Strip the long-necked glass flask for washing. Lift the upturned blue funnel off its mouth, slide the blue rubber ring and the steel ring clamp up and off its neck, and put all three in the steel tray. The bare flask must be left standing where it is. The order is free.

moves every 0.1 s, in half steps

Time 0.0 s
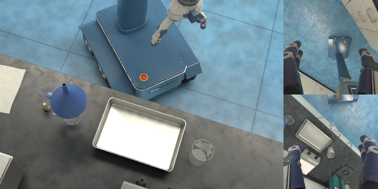C566 R539729400500600500589500547126t500425646i512574647m488574647e499661476 L639730452500600500412500453126t500575645i512426647m488426647e599661529

R496500505t500501500i500499500m500499500 L496500505
R487500499500502500500t500512500i500488500m500488500 L498496504
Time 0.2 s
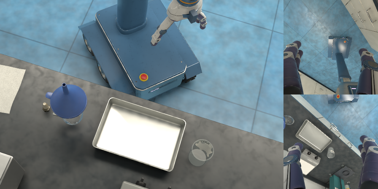C566 R539729400500600500589500546126t500426646i512573647m488573647e499661476 L639729452500600500412500453126t500575645i512426647m488426647e599661529

R469506495500508500500
R445512485500514500500t500510499i500490499m500490499
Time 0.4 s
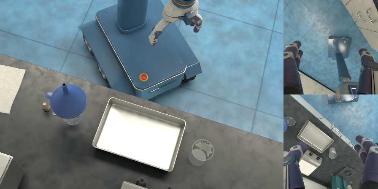C566 R535730399500600500590500543109t500436646i512562647m488562647e497661476 L639730452500600500412500453126t500575645i512426647m488426647e599661529

R422518477500520500500t500507499i500490499m500490499
R409522471500522500500t500506500i500489500m500489500
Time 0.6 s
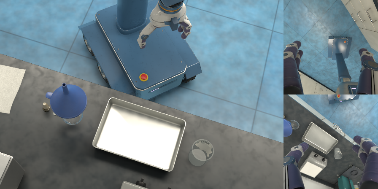C566 R527733396500600501593499536100t500440645i512557646m488557646e490661473 L639729452500600500412500453126t500575645i512426647m488426647e599661529

R400524470498524501500t500506500i500488500m500488500
R398526470498528501500t500506500i500488500m500488500
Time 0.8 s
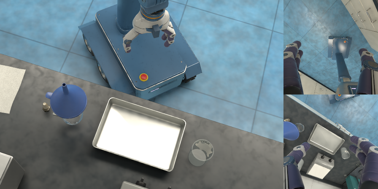C566 R516736392501600501596499527089t500444646i512550647m488550647e481663470 L639729452500600500412500453126t500575645i512426647m488426647e599661529

R398526470498528501500t500507500i500488500m500488500
R398526470500528503500t500508500i500488500m500488500
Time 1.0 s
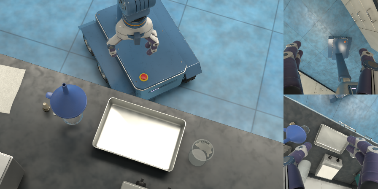C566 R506739388501600500598499518078t500448646i512543647m488543647e472665467 L639729452500600500412500453126t500575645i512426647m488426647e599661529

R395526469500528503500t500509500i500488500m500488500
R392526469500528503500t500509500i500494500m500494500
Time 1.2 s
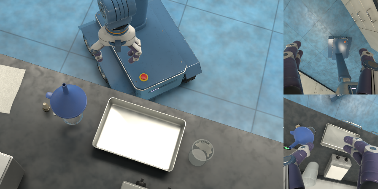C566 R495742384501600501600499508066t500453646i512536647m488536647e463669464 L639729452500600500412500453126t500575645i512426647m488426647e599661529

R393524470500528503500t500509500i500495500m500495500
R393524473500528503500t500509500i500496500m500496500
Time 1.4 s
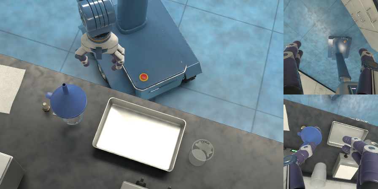C566 R484745380501600501600499498058t500458646i512534647m488534647e455674461 L639729452500600500412500453126t500575645i512426647m488426647e599661529

R393524473500528503500t500507500i500499500m500499500
R397524475500526503500t500507499i500493499m500493499
